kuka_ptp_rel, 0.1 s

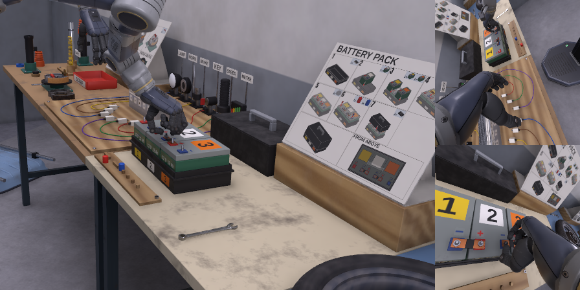R joints 36 76 -125 98 31 -72 119, 477 -186 109, 0 0 -100, 86 -51 0, 7, tips 18 32 106, 18 63 108, 7 43 68, -10 41 59, -22 41 53. L joints 68 67 -79 99 85 -88 -47, 420 270 251, -7 25 -97, -25 93 26, 85, tips 15 3 124, 21 -97 125, 4 -97 125, -12 -98 122, -27 -94 107. Torso joints 685. Base. Camera -91 -1344 534, 50 80 -32, 86 -51 6

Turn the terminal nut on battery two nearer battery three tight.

R: PTP_REL {A1 2.77, A2 2.25, A3 -2.42, A4 0.58, A5 -3.12, A6 9.90, A7 -6.69}
R: GRIP(7.4)
R: SET_middle({middle_x 0.0, middle_y 0.4, middle_z 1.7})
L: GRIP(85.2)
